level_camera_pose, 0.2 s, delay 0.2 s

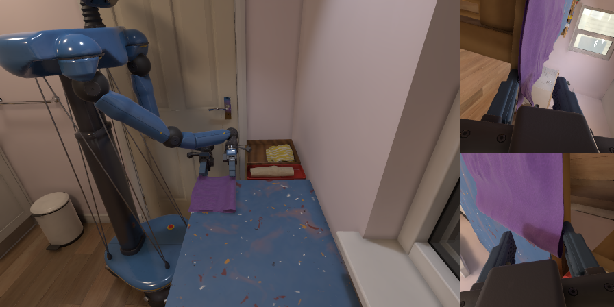R -20 665 970, 0 64 -77, 1 77 64, 61. L -166 667 985, -5 26 -96, -1 -97 -26, 45. Base. Camera 1504, -2 48 87, 100 5 0
R495666492500564423501577564061 L458667496495526404499403474045 B500500500

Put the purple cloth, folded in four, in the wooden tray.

R495663492 L458663496495526404499403474045
